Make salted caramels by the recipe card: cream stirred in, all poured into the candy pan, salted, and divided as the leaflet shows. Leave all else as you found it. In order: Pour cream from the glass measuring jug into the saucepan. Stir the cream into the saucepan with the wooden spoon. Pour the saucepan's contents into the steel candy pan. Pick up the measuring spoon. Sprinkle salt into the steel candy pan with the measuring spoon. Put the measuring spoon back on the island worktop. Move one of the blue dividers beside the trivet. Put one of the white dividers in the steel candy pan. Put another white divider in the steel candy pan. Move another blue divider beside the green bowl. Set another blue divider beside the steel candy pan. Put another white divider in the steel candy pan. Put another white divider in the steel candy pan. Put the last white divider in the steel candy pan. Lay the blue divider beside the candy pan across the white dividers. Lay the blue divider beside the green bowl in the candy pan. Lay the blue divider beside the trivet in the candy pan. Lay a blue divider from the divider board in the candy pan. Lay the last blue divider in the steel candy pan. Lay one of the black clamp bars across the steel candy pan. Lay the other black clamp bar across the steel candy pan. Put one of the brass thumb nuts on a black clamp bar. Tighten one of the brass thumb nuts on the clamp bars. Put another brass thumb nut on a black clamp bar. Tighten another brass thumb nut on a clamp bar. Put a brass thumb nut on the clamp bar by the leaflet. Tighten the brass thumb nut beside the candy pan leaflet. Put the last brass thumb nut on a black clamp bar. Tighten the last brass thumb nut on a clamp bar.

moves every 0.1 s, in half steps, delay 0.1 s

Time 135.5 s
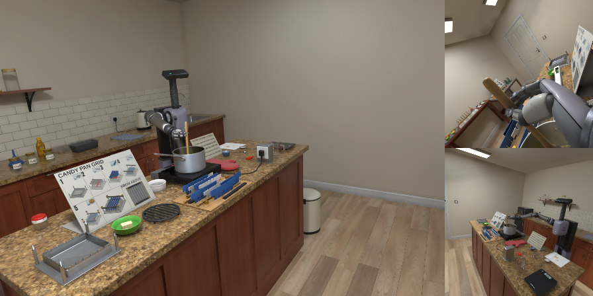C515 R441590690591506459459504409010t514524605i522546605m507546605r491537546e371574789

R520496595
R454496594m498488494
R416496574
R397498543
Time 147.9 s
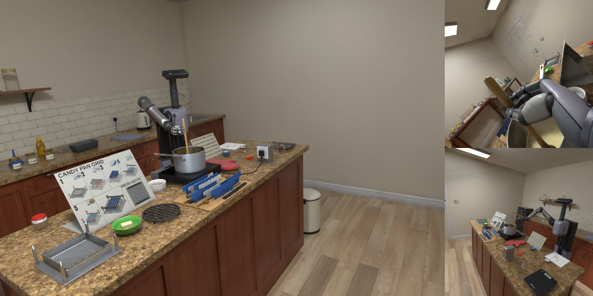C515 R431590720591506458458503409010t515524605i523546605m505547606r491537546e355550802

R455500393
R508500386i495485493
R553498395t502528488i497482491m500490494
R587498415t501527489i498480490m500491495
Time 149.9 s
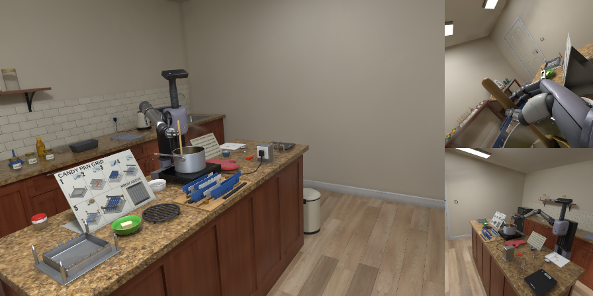C515 R429590701591506459458504409010t514524605i523546605m505548606r491537546e361558796

R565496587e545452529
R519496601
R478496590
R452498531
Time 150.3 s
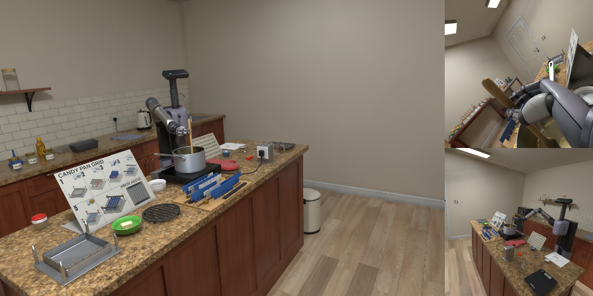C515 R442590713591506458458504409010t514524605i523546605m505548606r491537546e370551800

R449498464
R481500416
R519500399
R558500408
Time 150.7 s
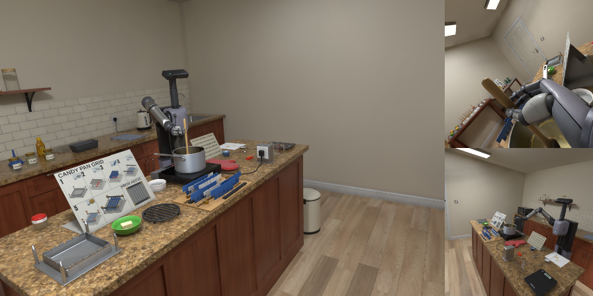C515 R434590711591505458458504409010t514524605i523546605m505548606r491537546e364552800

R582498426
R602498469
R605496513
R567496565
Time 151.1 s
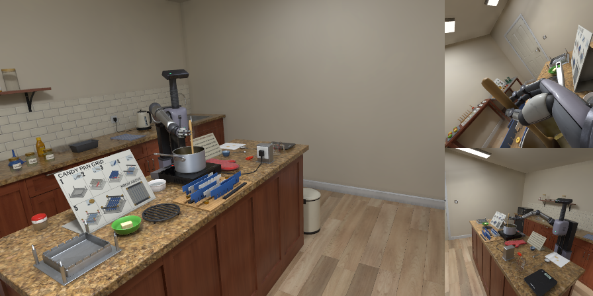C515 R447590697591506459458504409010t514524605i523546605m505548606r491537546e378562794

R512496600i494486493e496428538
R453496606
R416496594
R394498567
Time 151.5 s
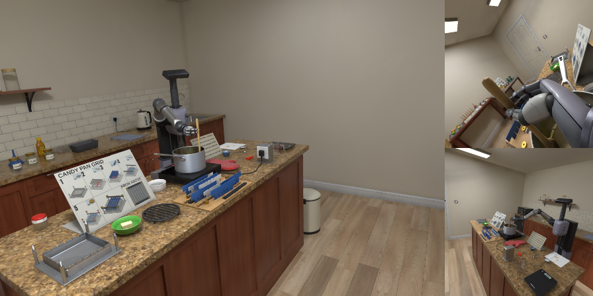C515 R452590711591506458458504409010t514524605i522546605m505547606r491537546e381553800

R385498542
R383498508
R388498474
R417500431
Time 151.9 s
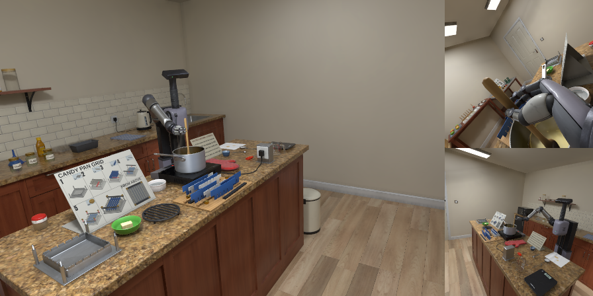C515 R432590719591506458458504409010t514524605i522546605m505547606r491537546e362547803

R454500399
R502500386
R542500390
R578498410
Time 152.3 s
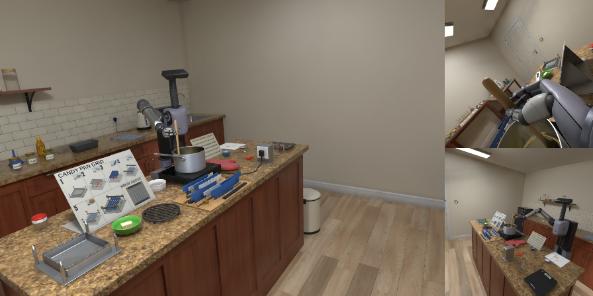C515 R422590703591506459458504409010t514524605i522546605m505547605r491537546e356556798

R603498435
R620498469
R627498499
R622496541e602490523
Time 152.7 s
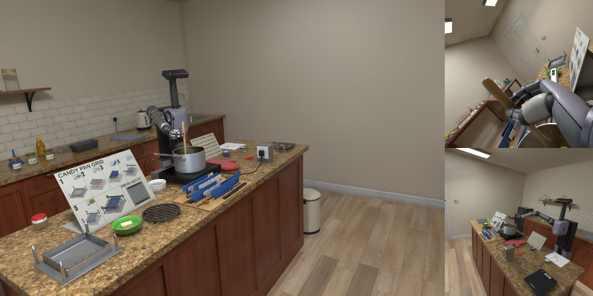C515 R437590689591506459458504409010t514524605i522546605m505547605r491537546e374567792

R602496577e578452538
R557494607e537418546
R509496620e497404550
R462498615e459408546
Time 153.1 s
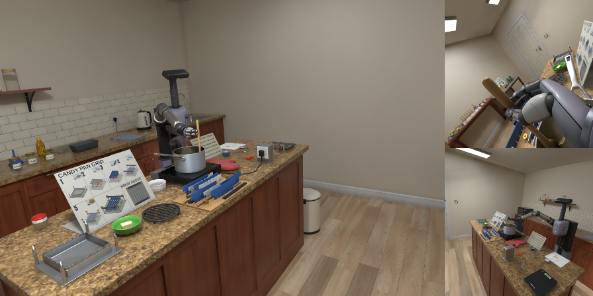C515 R456590700591506459459504409010t514524605i522546605m505547605r491537546e388561797

R429498603
R403498576
R396498553
R424498530
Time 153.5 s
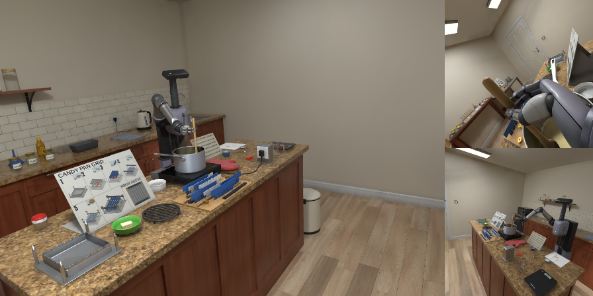C515 R445590718590506458457504410010t514524605i522546605m505547605r491537546e378546805

hold
R495500508
hold
hold
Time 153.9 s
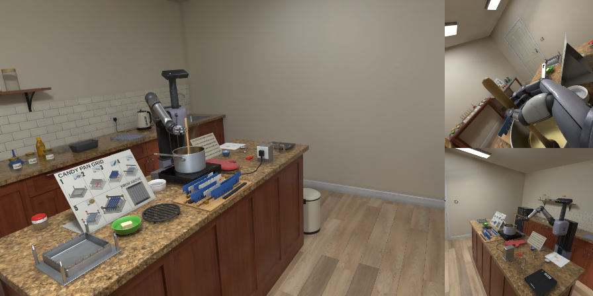C515 R435590721591506458458504409010t514524605i522546605m505547605r491537546e369544806

hold
hold
hold
hold
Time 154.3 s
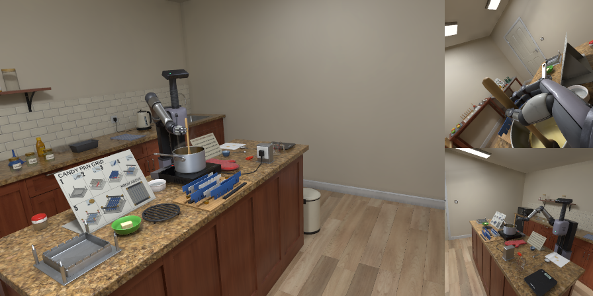C515 R436590721591506458458504409010t514524605i522546605m505547605r491537546e369544806

hold
R543496491
R583496475
R608498451
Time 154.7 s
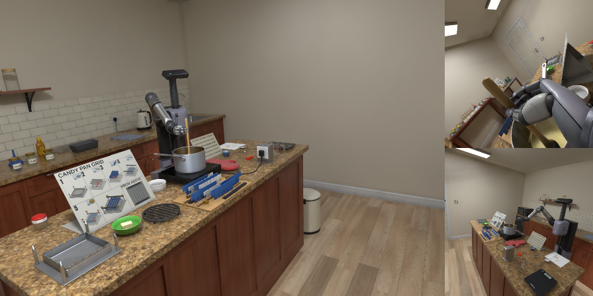C515 R437590721591505458458504409010t514524605i522546605m505547605r491537546e370544806

R602500428
R568500405
R530498391
R471498398
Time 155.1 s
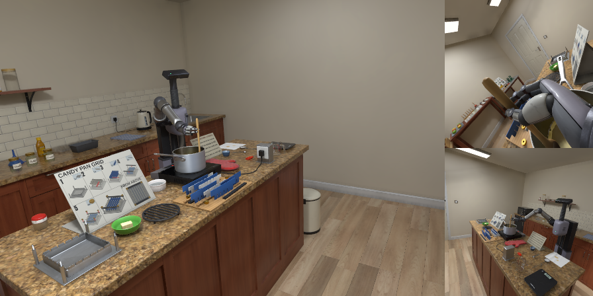C515 R455590709591506459459504409010t514524605i522546605m505547605r491537546e385554800

R420496421
R385496464t502528489i495485493m499487493e418506479
R375494503
R385496544
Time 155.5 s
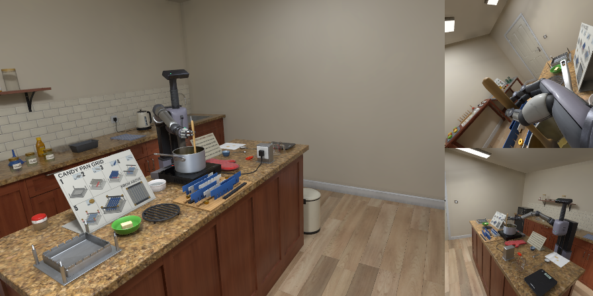C515 R445590693591506458458504409010t514524605i522546605m505547605r491537546e380564794

R400496572
R423498596
R455498606
R510498592
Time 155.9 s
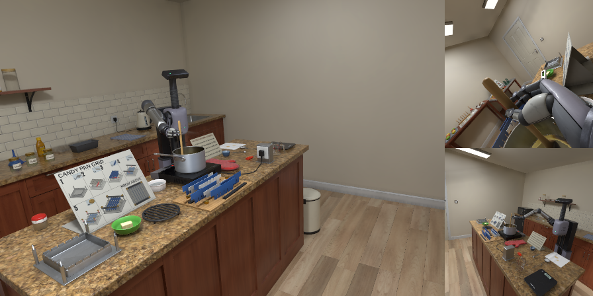C515 R426590704591505458458504409010t513524605i521546605m504547605r491537546e361554798

R560498559
R586500501
R584502451e583526475
R555500413
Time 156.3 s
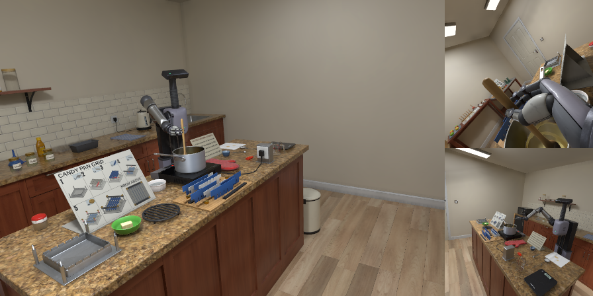C515 R432590715591505458458503409010t513524605i521546605m504547605r491537546e363549802

R523498400
R478496405
R443496428
R437496489
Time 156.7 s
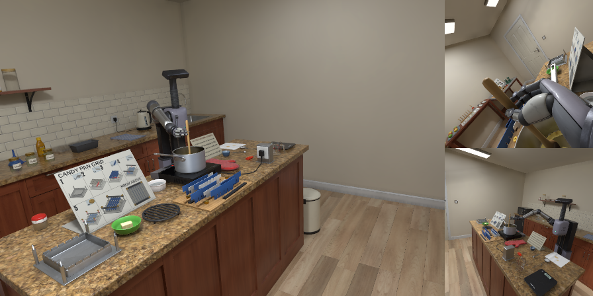C515 R438590698591506459459504409010t513524605i521546605m504547605r491537546e372559795

R458496552
R514494580
R565496569
R601500537
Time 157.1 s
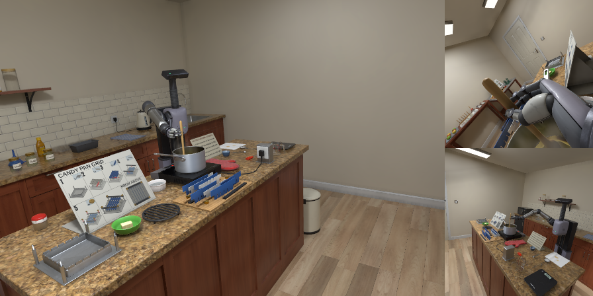C515 R431590701591505458458504409010t513524605i521546605m504547605r491537546e365556797

R610502504
R602500469
R582498448i495484492
R518498444
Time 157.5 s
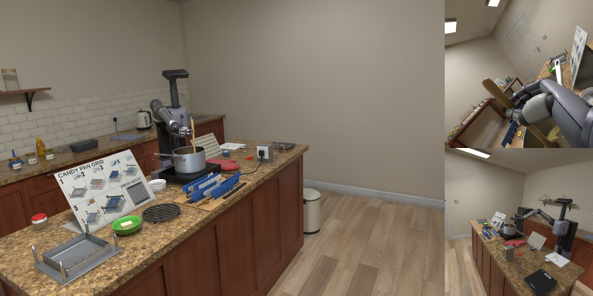C515 R449590703591506458458504409010t513524605i521546605m504547605r491537546e380557797

R449498452
R395496481
R380494515e397466505
R390494555e393446523
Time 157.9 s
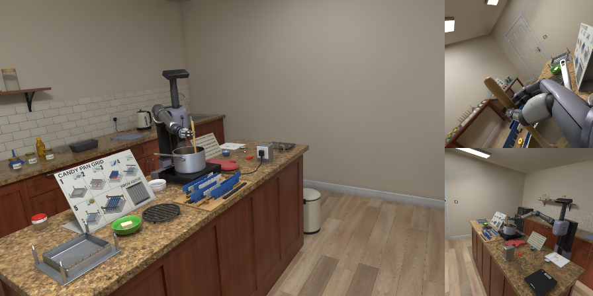C515 R445590694591506458458504409010t513524605i519546605m504547605r491537546e378564793

R409496581
R442498607
R479500618
R533500602
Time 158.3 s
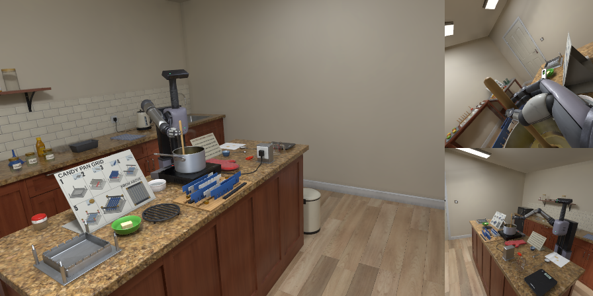C515 R428590706591505458458504409010t513524605i519546605m504547605r491537546e360554799

R581498571t501528489
R614498526
R620502487
R610500447
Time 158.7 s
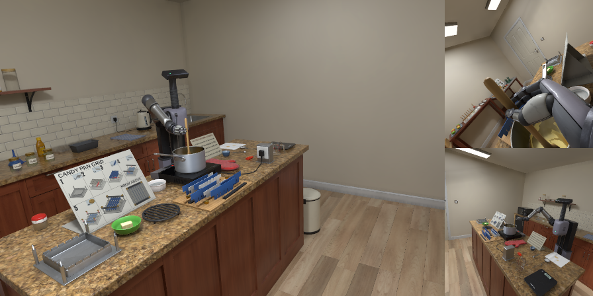C515 R438590720591506458458504409010t513524605i519546605m504547605r491537546e366547803

R591500421
R559498398
R522496388
R471496392
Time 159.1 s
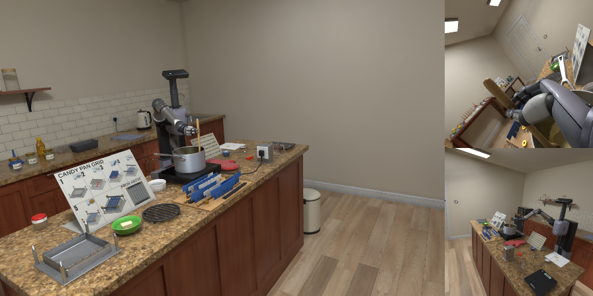C515 R456590707591506459459504409010t512524605i519546605m504547605r491537546e383557798

R427496410
R390496442
R372496478
R373496519
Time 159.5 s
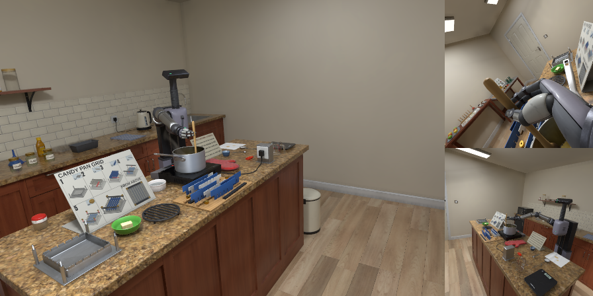C515 R447590690591506459458504409010t512524605i519546605m504547605r491537546e380570792

R386494550e379450523
R409496583
R435498604
R475500620
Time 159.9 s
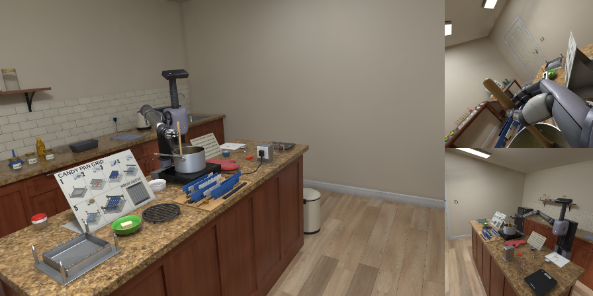C515 R425590696591505458458504409010t512524605i519546605m504547605r491537546e359562794

R515500622
R562500601
R589500574
R574502540
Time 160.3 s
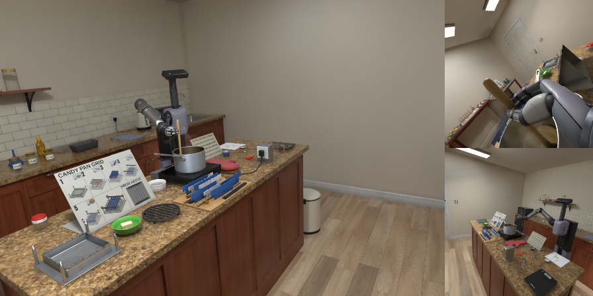C515 R425590716591505458458504409010t512524605i519546605m504547605r491537546e351552802

R540502518
hold
hold
R500496504
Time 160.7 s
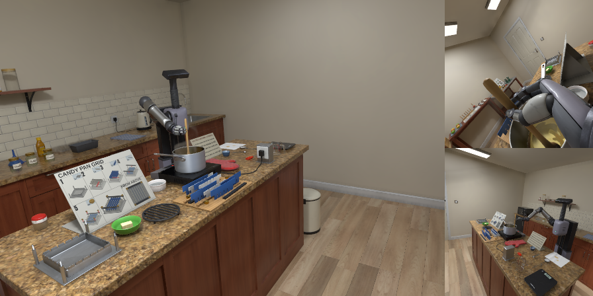C515 R435590721591506458458504409010t512524605i519546605m504547605r491537546e358550802

hold
hold
R504498502
R504496502
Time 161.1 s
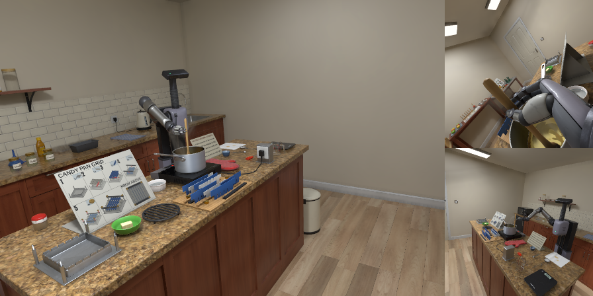C515 R435590721591506458458504409010t512524605i519546605m504547605r491537546e358549802

hold
hold
hold
Rt501528489i497485493m500487493
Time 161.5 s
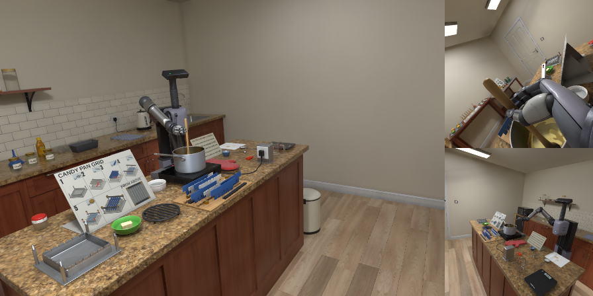C515 R435590721591506458458504409010t512524605i519546605m504547605r491537546e358549802

hold
hold
Rt503530488i494491496
hold
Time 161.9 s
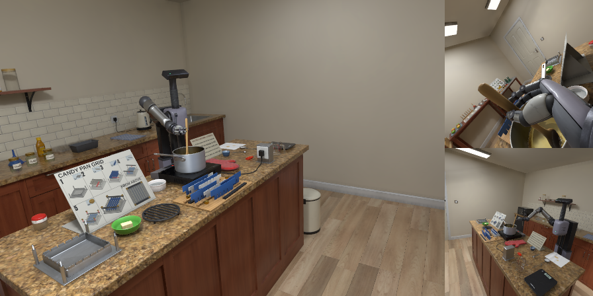C515 R435590721591506458458504409009t509523605i523542604m504547605r491537546e358549802

R514498499t506530488i494490495
R553498492
R591498477
R608500453i497486493
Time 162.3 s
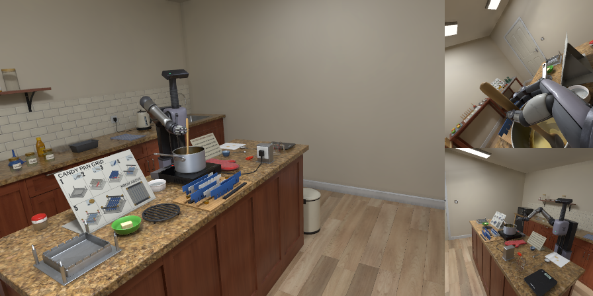C515 R438590721591505458458504409010t510523605i519545605m504547605r491537546e361550801

R598500430
R569498403
R530498389
R482496389
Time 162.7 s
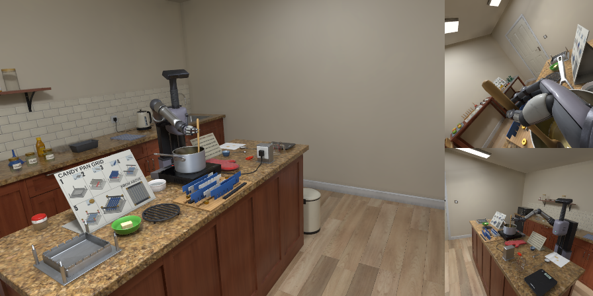C515 R455590709591506459458504409010t511524605i518545605m504547605r491537546e379557797

R438496405
R396496435
R378498471
R381496522
